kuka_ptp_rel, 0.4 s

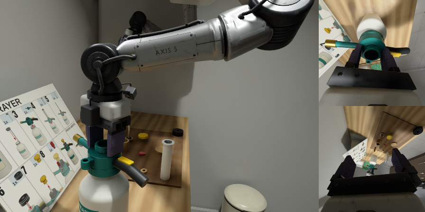R joints -22 14 -1 140 34 -100 -90, 262 -196 376, 16 39 -91, -92 -27 -28, 94. L joints -31 41 8 104 41 -75 58, 228 487 227, -1 -1 -100, -82 58 0, 51. Torso joints 707. Base. Camera 134 919 450, -3 -96 -29, -100 1 8

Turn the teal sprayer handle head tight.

L: PTP_REL {A1 3.66, A2 -11.91, A3 9.32, A4 0.01, A5 -7.41, A6 -8.87, A7 32.10}
